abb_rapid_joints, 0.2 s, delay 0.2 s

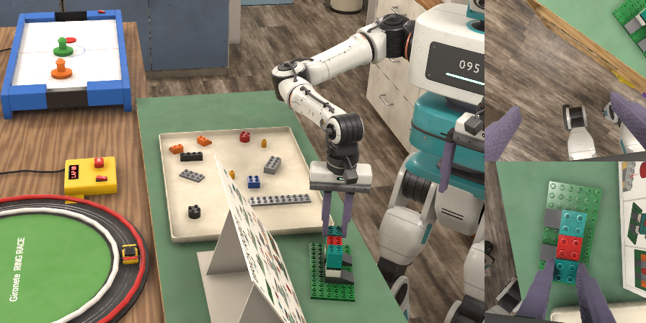R joints 75 27 -77 88 77 -96 26, 497 -115 94, 0 0 -100, 55 -84 0, 30. L joints 107 39 -89 108 -74 97 -111, 414 151 253, 0 0 -100, 0 -100 0, 128. Torso joints 330. Base. Camera 1664 483 1042, -69 -51 -51, -60 80 2
T_ROB_R: MoveAbsJ [75.4,26.8,-76.9,88.3,76.8,-95.7,26.3], vmax, fine, tool0;
T_ROB_R: g_MoveTo 30.3;
T_ROB_L: MoveAbsJ [106.8,39.4,-88.7,107.6,-73.9,97.3,-110.5], vmax, fine, tool0;
T_ROB_L: g_MoveTo 128.0;
Set_torso [329.7];
Set_base [0.0,0.0,0.0];

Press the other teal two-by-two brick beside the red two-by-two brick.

T_ROB_R: MoveAbsJ [74.3,26.6,-77.4,87.7,75.9,-94.5,25.9], vmax, fine, tool0;
T_ROB_R: g_MoveTo 0.2;
T_ROB_L: MoveAbsJ [106.8,39.3,-88.8,107.4,-73.9,97.3,-110.7], vmax, fine, tool0;
